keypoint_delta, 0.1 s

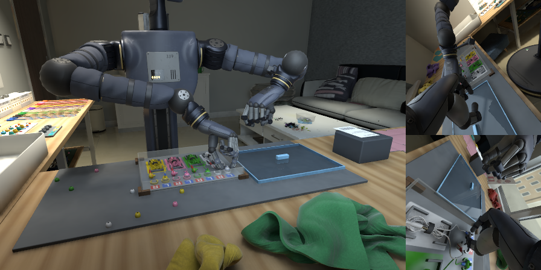R 62 293 633, 11 92 -38, 99 -11 1, 7, tips 15 32 124, 15 62 125, 6 45 66, -10 42 58, -21 41 53. L 171 219 754, 0 100 0, 95 0 31, 11, tips 17 -28 107, 17 -65 108, 7 -44 74, -10 -40 66, -21 -39 59. Base. Camera 324, -1 30 95, 100 2 0

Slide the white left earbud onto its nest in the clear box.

R501501500495500500504499500t501500500i500501500m500499508r500498508l500498507 L500500500496500499504500501t500500500i500500500m500500500r500500500l500500499 B500500500
